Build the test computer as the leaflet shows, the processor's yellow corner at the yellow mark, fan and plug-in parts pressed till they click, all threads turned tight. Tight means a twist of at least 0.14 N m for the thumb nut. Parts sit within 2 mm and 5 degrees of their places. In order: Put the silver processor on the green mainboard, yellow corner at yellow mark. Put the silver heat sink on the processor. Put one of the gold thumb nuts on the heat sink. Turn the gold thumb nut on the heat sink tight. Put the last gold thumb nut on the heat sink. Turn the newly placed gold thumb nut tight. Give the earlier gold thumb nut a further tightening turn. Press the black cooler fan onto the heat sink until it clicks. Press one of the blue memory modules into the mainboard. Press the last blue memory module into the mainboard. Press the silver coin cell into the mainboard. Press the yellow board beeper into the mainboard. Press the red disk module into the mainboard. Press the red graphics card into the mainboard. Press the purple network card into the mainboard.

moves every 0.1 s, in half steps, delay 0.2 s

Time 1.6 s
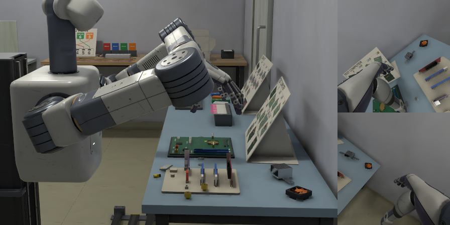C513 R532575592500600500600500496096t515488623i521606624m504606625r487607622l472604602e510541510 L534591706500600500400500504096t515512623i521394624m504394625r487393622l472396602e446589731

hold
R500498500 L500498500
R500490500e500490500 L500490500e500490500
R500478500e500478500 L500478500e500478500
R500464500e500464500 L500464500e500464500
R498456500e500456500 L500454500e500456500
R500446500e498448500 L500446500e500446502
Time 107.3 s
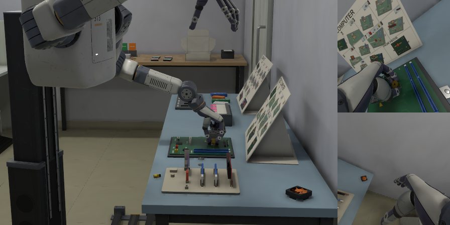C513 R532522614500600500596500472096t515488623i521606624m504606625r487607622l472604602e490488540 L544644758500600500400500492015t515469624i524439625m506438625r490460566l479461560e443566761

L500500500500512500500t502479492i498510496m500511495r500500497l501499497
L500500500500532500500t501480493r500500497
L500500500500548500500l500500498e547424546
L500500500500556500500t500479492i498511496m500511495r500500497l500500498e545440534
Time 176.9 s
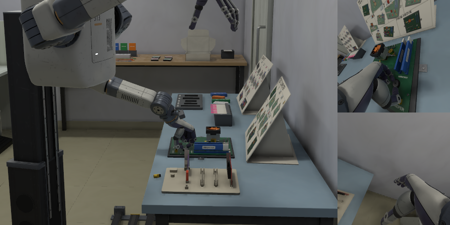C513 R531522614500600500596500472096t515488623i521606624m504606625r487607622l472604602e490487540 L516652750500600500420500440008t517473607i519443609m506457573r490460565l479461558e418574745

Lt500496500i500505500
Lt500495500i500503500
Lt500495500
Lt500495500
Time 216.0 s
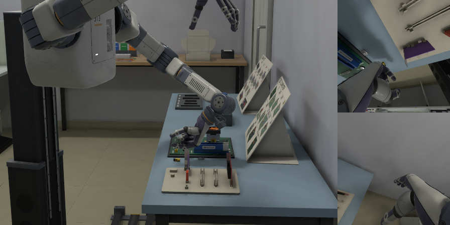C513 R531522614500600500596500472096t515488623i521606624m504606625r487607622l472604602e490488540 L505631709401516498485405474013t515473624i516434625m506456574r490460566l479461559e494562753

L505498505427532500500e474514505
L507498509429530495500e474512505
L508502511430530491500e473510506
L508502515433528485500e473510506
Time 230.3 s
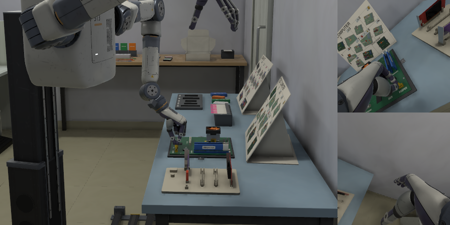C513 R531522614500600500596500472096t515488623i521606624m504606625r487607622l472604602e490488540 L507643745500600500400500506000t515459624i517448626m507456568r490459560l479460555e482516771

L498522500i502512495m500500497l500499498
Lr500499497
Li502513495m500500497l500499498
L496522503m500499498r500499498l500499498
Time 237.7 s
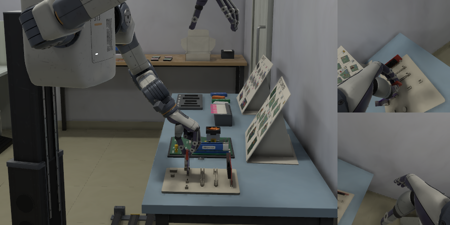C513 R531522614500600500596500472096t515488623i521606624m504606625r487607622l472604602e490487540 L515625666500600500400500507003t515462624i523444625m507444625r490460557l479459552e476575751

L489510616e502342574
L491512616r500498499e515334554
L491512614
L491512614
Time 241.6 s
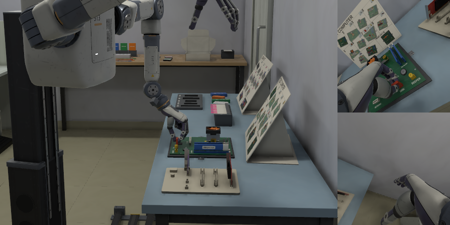C513 R531522614500600500596500472096t515488623i521606624m504606625r487607622l472604602e490488540 L508644758498600501400498507002t515462624i524444625m505445625r490457556l478458551e481515771

L498520502
hold
Li496514494m500514493
L498518500500500502500
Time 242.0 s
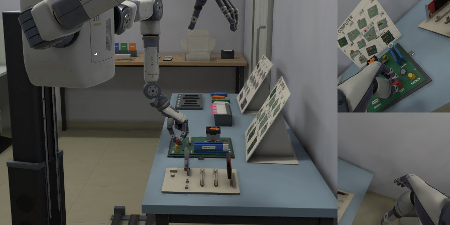C513 R531522613500600500596500472096t515488623i521606624m504606625r487607622l472604602e490488540 L508644758499600501400499507002t515462624i525445625m505445624r490457556l478458551e481516771

hold
hold
hold
L498510502
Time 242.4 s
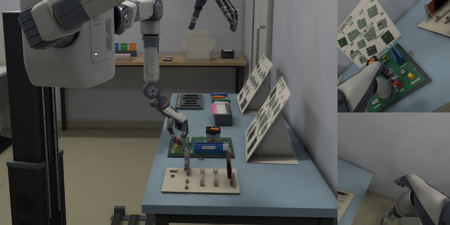C513 R531522613500600500596500472096t515488623i521606624m504606625r487607622l472604602e490488540 L508644758499600502400499507002t514462624i523445625m503445624r490457556l478458551e481516771

L498504502
L500496502
L500492502
L500492502
L500492500
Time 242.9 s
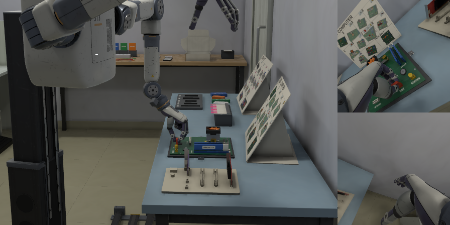C513 R532522614500600500596500472096t515488623i521606624m504606625r487607622l472604602e490488540 L508644758498600501400498507002t514462624i523444625m503445625r490457556l478458551e481515771

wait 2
L500496500t503477491i498511496m501512494
Lt501492498i499504499m501504499
L500496500t500501500i500499500m500499500
Lt500503500i500497500m500497500
Lt500504499i500495499m499495499
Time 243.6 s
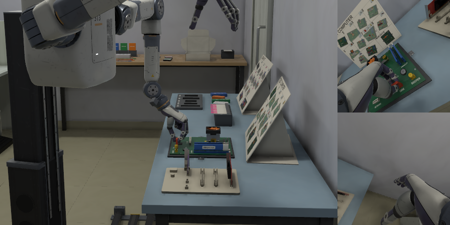C513 R532522614500600500596500472096t515488623i521606624m504606625r487607622l472604602e490487540 L508644758498600501400498507003t514462624i523444625m503445625r490457556l478458551e481515771

Lt500505500i500494500m501494500r500502504l500501501
Li500496500m502496500r500501504l501502505
Lt501502500r500502507l500501504
L500502500m502500500l500501503
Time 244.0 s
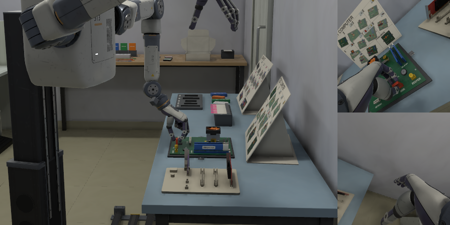C513 R531522614500600500596500472096t515488623i521606624m504606625r487607622l472604602e490488540 L508643758498600501400498507012t514467624i523439625m503440625r490458557l478459551e481514771

L502488498t500504500i500496500m501496500r499500503l500500502
L503462492t500504500r500500502
L512444472r500500502l500500502
L527446442e517450488
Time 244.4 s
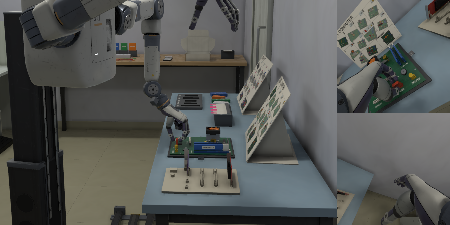C513 R531522614500600500596500472096t515488623i521606624m504606625r487607622l472604602e490488540 L508643758498600501400498507017t515469624i523437625m506437625r490459563l478460556e481514771

L541460414r500500502l500500502e515474490
L545474401
L548482395498500498500l501500501
L548486395
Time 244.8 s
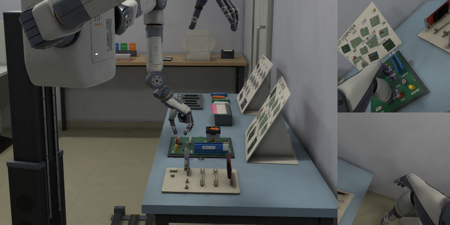C513 R531522614500600500596500472096t515488623i521606624m504606625r487607622l472604602e490488540 L512633749498600501400498507024t515473624i523434625m506434625r490459565l478460558e484505769

L549488397l501501501
L549486397
L548486395
L548486395
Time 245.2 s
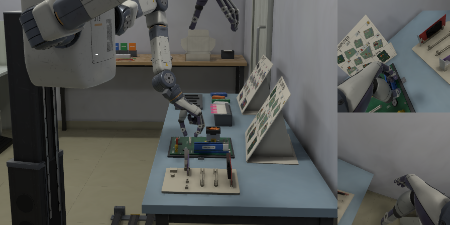C513 R531522614500600500596500472096t515488623i521606624m504606625r487607622l472604602e490488540 L522630729499600501400499507024t515473624i523434625m506434625r490459566l479461559e484510769

L548486395
L549486397500500498500
L548486395
L548486395
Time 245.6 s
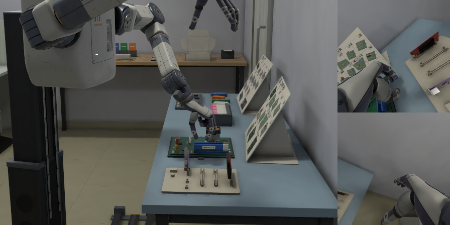C513 R532522614500600500596500472096t515488623i521606624m504606625r487607622l472604602e490488540 L531627709499600501400499507024t515473624i523434625m506434625r490459566l479461560e480528771

L548486395
L548488393
L549494397
L547500401
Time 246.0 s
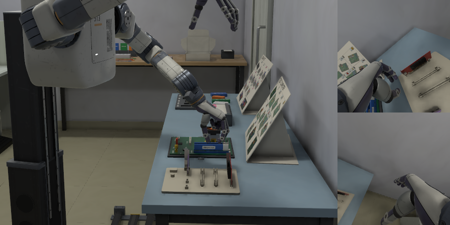C513 R531522614500600500596500472096t515488623i521606624m504606625r487607622l472604602e490488540 L541624689500600500400499507024t515473624i523434625m506434625r490459566l479461560e479556763

L536516423
L522534453
L509536479
L501522494498500498500
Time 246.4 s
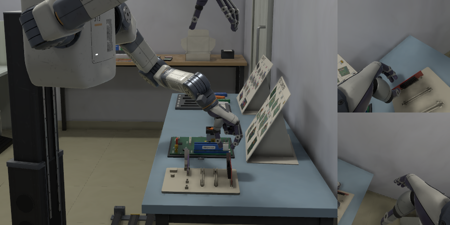C513 R532522614500600500596500472096t515488623i521606624m504606625r487607622l472604602e490488540 L549624670499600500400499507024t515473624i523434625m506434625r490459566l479461560e487575747

hold
hold
hold
hold
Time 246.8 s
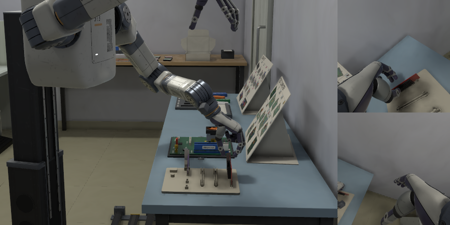C513 R531522614500600500596500472096t515488623i521606624m504606625r487607622l472604602e490488540 L550629667500600500400500507024t515473624i523434625m506434625r490459566l479461560e487578743

L500518500499500496500e498500500
L498534502499498494500
L496544503499498494500
L498542500t500496500i500504500m500505500
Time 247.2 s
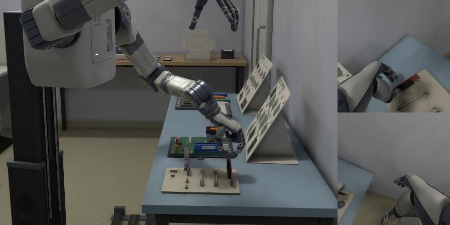C513 R532522614500600500596500472096t515488623i521606624m504606625r487607622l472604602e490488540 L551630667501600500400501507024t515473624i523434625m506434625r490459566l479461560e487578743

L500534498500500498500
L500526500t500496500i500504500m500505500
Lt500496500i500505500m500505500
L498506500m500505500
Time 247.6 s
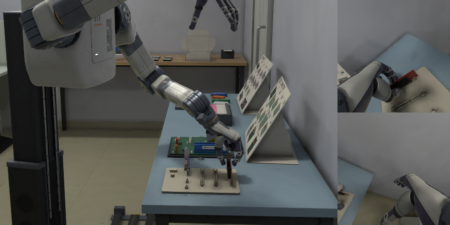C513 R531522614500600500596500472096t515488623i521606624m504606625r487607622l472604602e490488540 L550638667503600499400503506018t515470624i523436625m506437625r490459566l479461560e484580742

Lt500496500i500505500m500505500
Lt500496500i500505500m500500499
Lt500496500i501500500
Lt500497499i500502499m500504498
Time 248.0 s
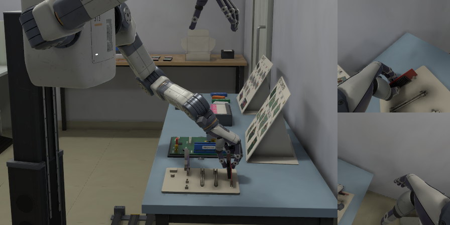C513 R532522614500600500596500472096t515488623i521606624m504606625r487607622l472604602e490488540 L550640667504600499400504506010t515466624i523441626m506441626r490459566l479461560e484581742

Lt501491497i499505498m500508498r500500497l500500498
Lt502486494i498510496m500511496
Lt502485494r500500497l501500497
L498486502i498510497m499511496r500500497l501499497
L497460504t501485495i498509497r500500497
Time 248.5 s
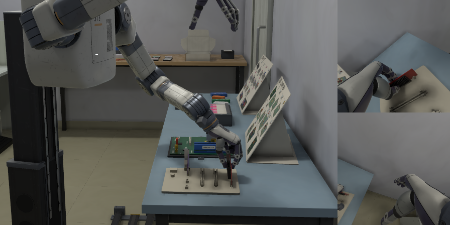C513 R532522614500600500596500472096t515488623i521606624m504606625r487607622l472604602e490488540 L550640667504600499400504506007t515464624i524442625m507442626r490459564l479461558e484581742

L493442525r500500497l500500498
L486442558r500500497l500500498
L476458592
L472476609t502483494m499508495r500499497l500499498e474396590
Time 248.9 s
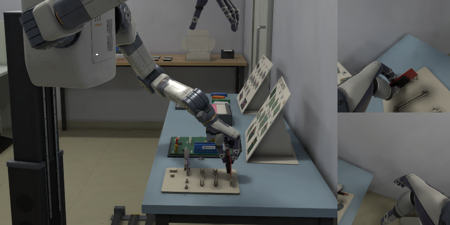C513 R532522614500600500596500472096t515488623i521606624m504606625r487607622l472604602e490488540 L550634669504600499400504506007t515465624i523443625m506443626r490459561l479460555e484578745

L469492615500500502500e475382586
L471498615e480372575
L469498613i499508497m500508496r499499498l500499498
L471496615
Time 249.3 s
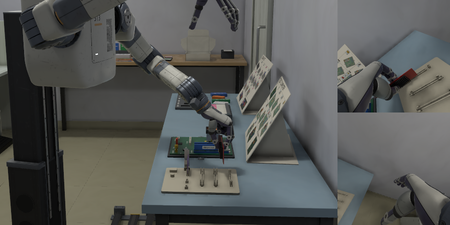C513 R531522614500600500596500472096t515488623i521606624m504606625r487607622l472604602e490488540 L545628688504600499400504506007t515465624i523443625m506443625r491459558l479460553e479560761

L469496613500500502500
L469496615
L469498615
L469498615501500504500
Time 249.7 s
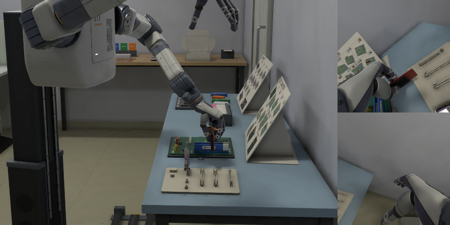C513 R531522614500600500596500472096t515488623i521606624m504606625r487607622l472604602e490488540 L539628710503600499400503506007t515465624i524443625m507443625r490458556l478459551e479532771

L469498615501498504500
L471496615
L469496615
L467496617
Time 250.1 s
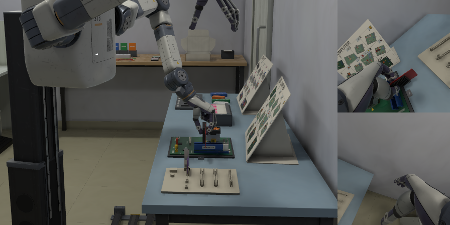C513 R532522614500600500596500472096t515488623i521606624m504606625r487607622l472604602e490488540 L533628732501600500400501506007t515465624i524443625m507443625r490458556l478459551e485508769

L473498598500500502500
L481498567
L491498536
L493498525
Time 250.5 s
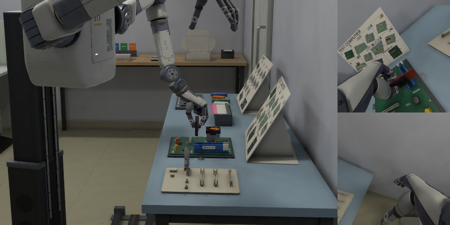C513 R531522614500600500596500472096t515488623i521606624m504606625r487607622l472604602e490488540 L527627754501600500400501506007t515465624i524443625m507443625r490458556l478459551e482501768

L493498525
L494498527
L494498527e481502507
L494498529e459506514
